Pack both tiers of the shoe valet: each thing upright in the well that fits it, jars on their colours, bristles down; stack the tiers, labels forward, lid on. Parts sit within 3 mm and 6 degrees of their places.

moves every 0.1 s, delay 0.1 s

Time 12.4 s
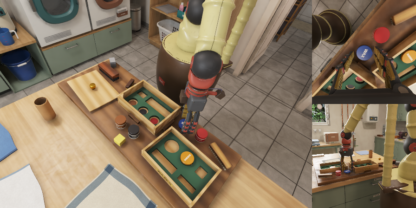C550 R537643345501600501502501400066e547493411

hold
R500498501
R501498501500500501477
hold
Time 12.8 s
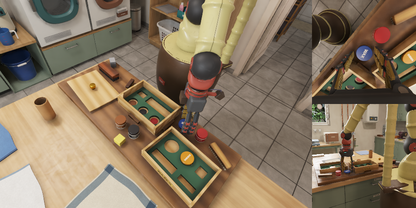C550 R537644345501600501502501400066e547493411

hold
hold
hold
hold
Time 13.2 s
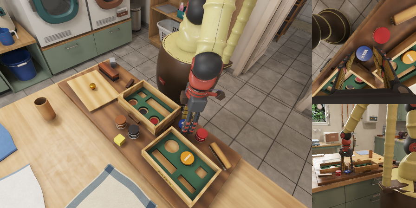C550 R537644345500600501502501400056e548493411

hold
hold
hold
hold
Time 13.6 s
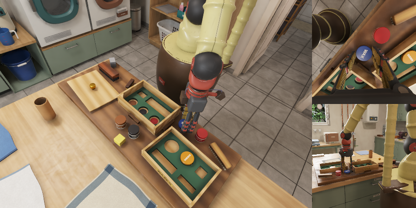C550 R537644345500600501502501400052e548493411

R500488502
R500476502
R500465501
R500462501
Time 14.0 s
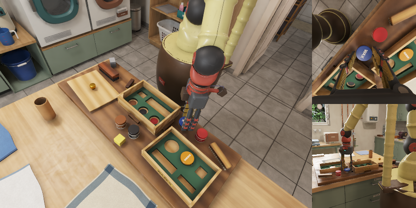C550 R537638345500600501502501400052e548491414

R497465496
R492471489
R484481477
R478488467500501500500
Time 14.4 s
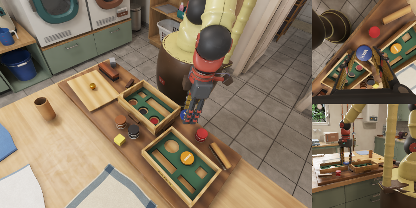C550 R535625342500600501502501400052e548487420

R475496462
R475501463499501500500
R480509471
R485514480499501501500
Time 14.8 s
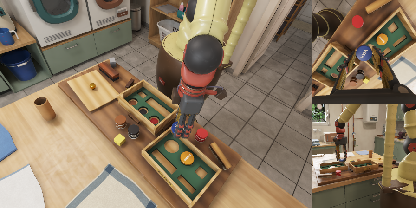C550 R525625326501600502501502400052e544492409

R492520491
R498522498
R501520501
R501513501
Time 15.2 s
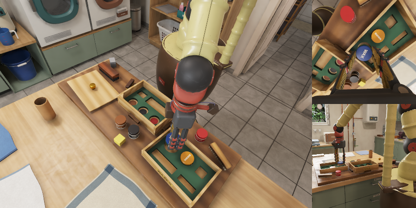C550 R522634322500600502500502400052e541497401

R500505501
hold
hold
R501498502
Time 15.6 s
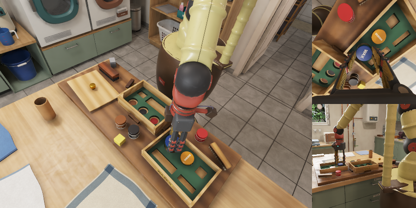C550 R522637321500600501500501400052e541499400

R501499502
R501501502
R501503502499500499500
R501504501
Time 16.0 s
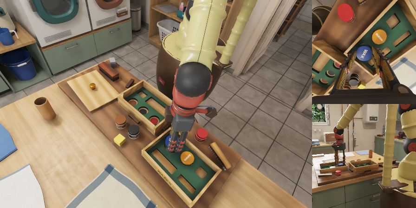C550 R522637322500600501500501400052e541499399

R500504501
R500504502
R500504502
R501503501
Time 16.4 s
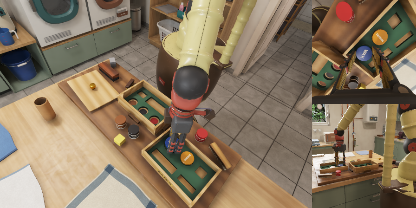C550 R522640322501600501500501400052e540500398

R500502501
R500500501
hold
hold
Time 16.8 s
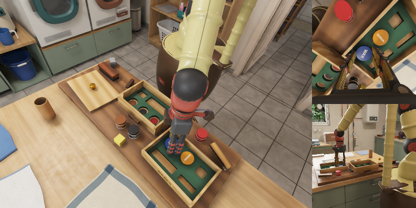C550 R522642322501600501500501400052e540501398

R501498501500500500510
R501498501500500500506
hold
hold
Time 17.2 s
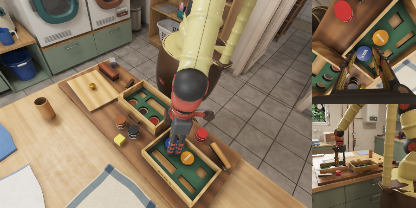C550 R523642322501600501500501400052e540501398

hold
hold
R500494502
R500484502
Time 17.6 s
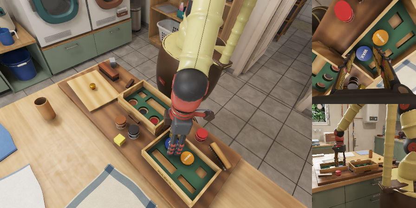C550 R523641322501600501500501400058e540501398

R499473502500499500489
R496469502500497500500
R488472504500493500500
R473478505500486500500
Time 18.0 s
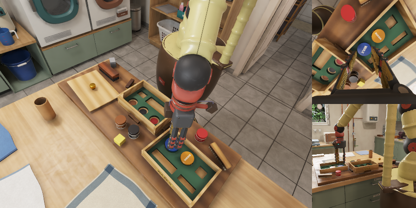C550 R521632322501600500503500400047e541497402

R459484506500479500500
R450492508501474500500
R447496509501472501500
R447498509500471501500
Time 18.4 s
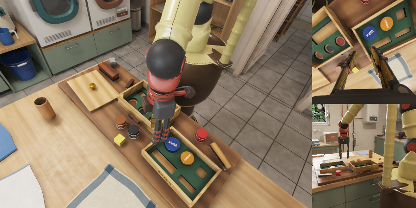C550 R504627324501600501534501406047e535496404

R448499509500472501500
R450502509500473501500
R456507507500476501500
R467513506500481501500
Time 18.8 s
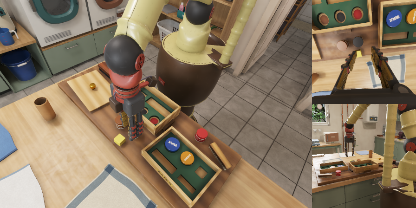C550 R482627326501600501568500426047e525499403

R480517505500488501500
R491515502
R498510502500498501500
R501504502
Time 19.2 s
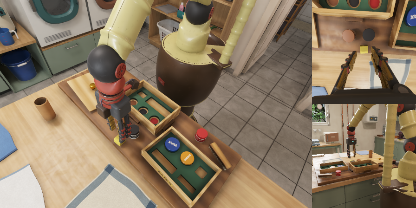C550 R475634327501600501578500437047e519504401

hold
hold
hold
R500506501499501500500
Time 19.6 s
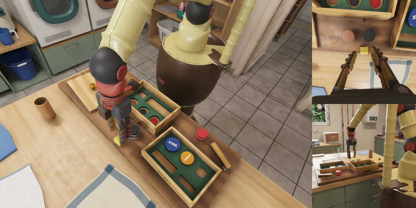C550 R475635327500600501578501438047e518504400

R500514501
R501517502
R500514501
R501510501
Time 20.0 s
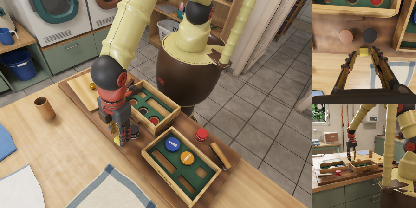C550 R475641327500600501578500437047e517506399

R501507502
hold
R500500502
hold
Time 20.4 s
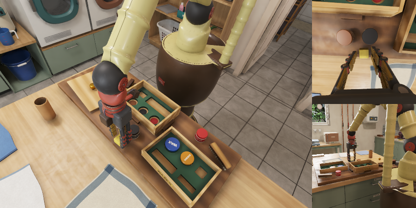C550 R475644327500600501578500437047e517508397

R500499501500500500474
hold
hold
hold
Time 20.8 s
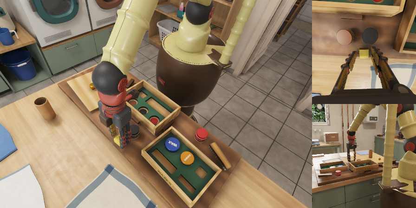C550 R475644327500600501578500437047e516508397

hold
hold
hold
hold
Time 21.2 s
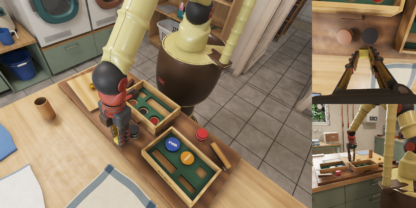C550 R475644327500600501578500437031e517508397

hold
hold
hold
hold
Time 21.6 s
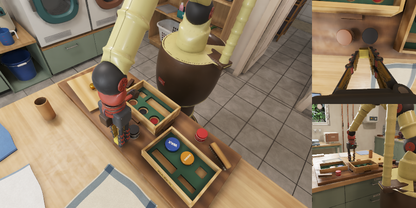C550 R475644327500600501578500437030e517508397

R501486501
R501473501
R501463501
R504464501500498500500
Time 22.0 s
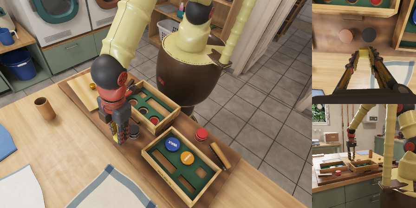C550 R475638327500600501578500437030e518506399

R514469495500492500500
R527476489500485500500
R540486484501477500500
R548491480500472500500
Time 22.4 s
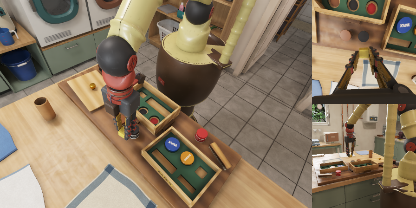C550 R482627324500600500586500449030e523500402

R551496479500470499500
R551497480500470499500
R551498480500470499500
R552498479499470499500
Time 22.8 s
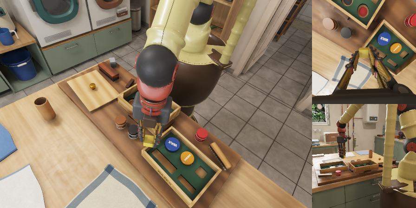C550 R503626315500600501599501490030e532499399

R552498479499470499500
R552498479500470499500
R552499479500470500500
R550500479499471500500
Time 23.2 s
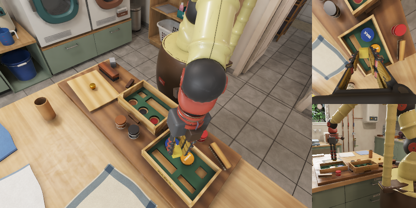C550 R525626306500600501594500533030e541501395

R546504482499473499500
R540509485500477499500
R527516490500485499500
R515521495499492499500
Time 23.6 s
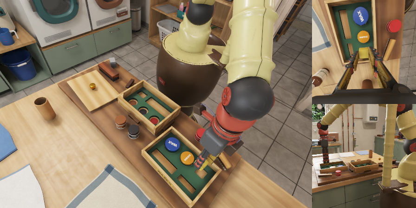C550 R543629299499600502577500564030e550504390

R505519499499496499500
R501514501
R500506502
hold
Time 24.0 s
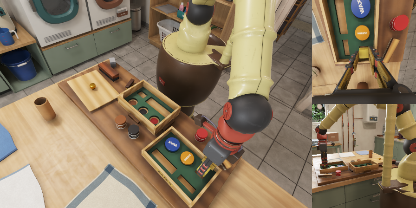C550 R546637298500600501573499568030e551508386

hold
hold
hold
R500499501
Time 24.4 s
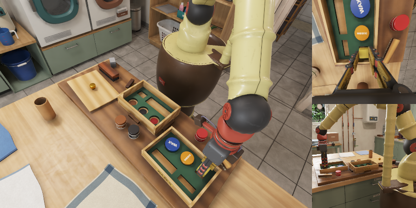C550 R546637298500600501573499568030e551508386

R500502501
R500504501
R500504501
R500503501
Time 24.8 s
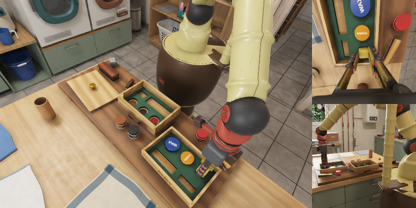C550 R546639298500600501573499568030e551509385

R500503502
R500504502
R500504502
R501503501
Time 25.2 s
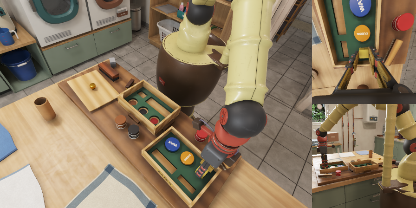C550 R545641298500600501573499568030e551510384

hold
hold
R500498502
R500498502500501500510
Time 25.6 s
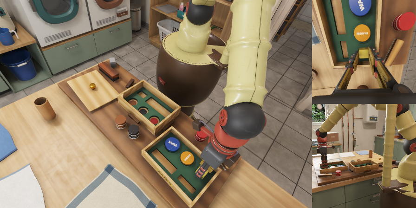C550 R546642298500600501573499568030e551511384

R500498502500501500505
hold
hold
hold
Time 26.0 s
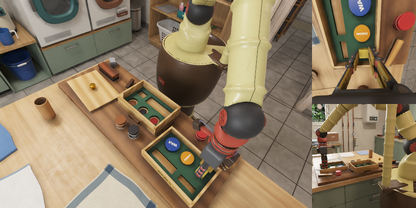C550 R546642298500600501574499568031e551511384

hold
hold
R500492501
R501481501500500500507
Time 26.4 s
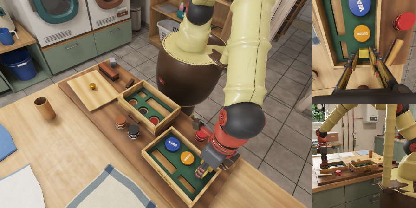C550 R546642298500600501574499568035e551511384

R503472503499501500500
R507470507500503500500
R517475514500507500500
R528483521500512501500
